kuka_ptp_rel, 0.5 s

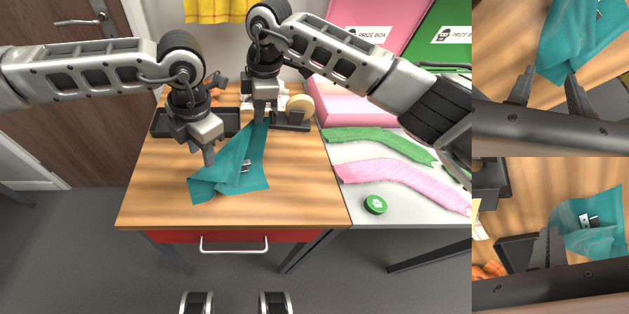R joints 75 15 -70 76 -109 101 144, 505 -55 907, 0 0 -100, -100 -5 0, 2. L joints 84 30 -89 107 -96 90 31, 398 75 895, 0 0 -100, -72 -69 0, 42. Torso joints 382. Base. Head 0 52. Camera 115 0 1248, 62 0 -79, 0 -100 0

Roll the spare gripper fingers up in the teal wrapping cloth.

R: GRIP(0.0)
L: PTP_REL {A1 -2.11, A2 -5.29, A3 -0.30, A4 -1.64, A5 -2.24, A6 -0.05, A7 22.33}
